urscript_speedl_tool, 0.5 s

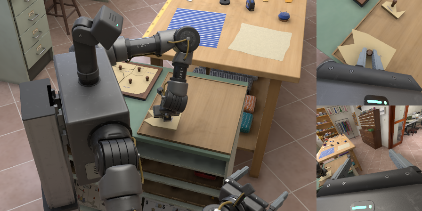R 275 839 672, 70 14 70, 71 -1 -71, 110. L 24 1207 1354, -9 80 59, 99 0 14, 17. Base. Camera 2087, 0 65 76, 100 0 0

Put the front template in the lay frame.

speedl(in_tool([0.000, 0.000, 0.000, 0.00, 0.00, 0.00]), a=5) # right
rq_move(0) # right
speedl(in_tool([0.009, 0.000, -0.006, -0.01, 0.00, 0.01]), a=5) # left
rq_move(255) # left
set_base([0.000, 0.000, 0.000])
